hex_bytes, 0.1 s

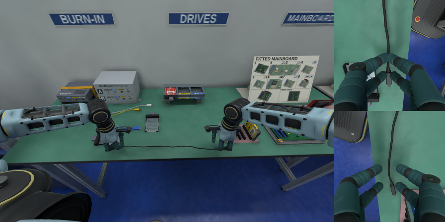R 242 524 321, -1 100 0, -1 0 100, 23, tips 19 -20 131, 19 19 131, -19 19 131, -19 -19 131. L -228 525 313, 2 100 0, 2 0 -100, 0, tips 19 2 131, 19 -7 132, -19 -11 131, -19 8 130. Base. Camera 576, 0 70 72, 100 0 0

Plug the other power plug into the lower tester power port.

800800800800800800CA48008008008008008008008008008008008007B07FC7FB800800800FFF800800800800800800800800800800800800800800800
